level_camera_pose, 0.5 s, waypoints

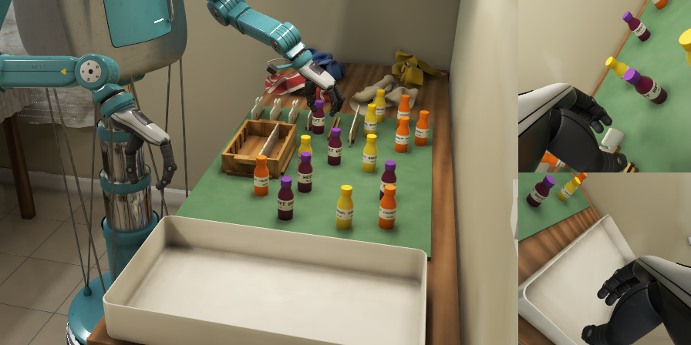R -212 559 1060, -8 97 -25, 96 0 -29, 42, tips 15 18 124, 21 75 126, 4 75 126. L 180 634 1619, 14 98 12, -86 6 50, 42, tips 15 -18 124, 21 -75 126, 4 -75 125. Base. Camera 1560, 0 46 89, 100 0 0
R447640515492597475596500471042t500500500i500500500m500500500 L545659655514598512414506550042t500500500i500500500m500500500 B500500500

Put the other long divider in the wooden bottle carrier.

L581655672536587534431500573042m500501500
